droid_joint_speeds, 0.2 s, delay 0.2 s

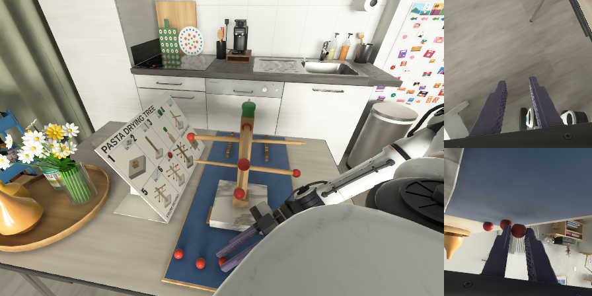R joints 76 103 -134 122 0 28 -142, 273 -251 41, 44 77 -47, -86 50 1, 23. L joints 130 69 -107 126 102 -91 -112, 393 288 274, 24 0 -97, 21 -98 5, 36. Torso joints 329. Base. Head -50 36. Camera 126 -67 554, 52 -62 -59, -77 -64 0

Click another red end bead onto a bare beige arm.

[-0.64, 0.70, 0.70, 0.23, -0.06, 0.64, 1.10, 1.00, 0.00, -0.01, 0.00, -0.01, 0.00, 0.00, 0.00, 0.72, -0.001, 0.000, 0.000, 0.00, 0.00, 0.00]
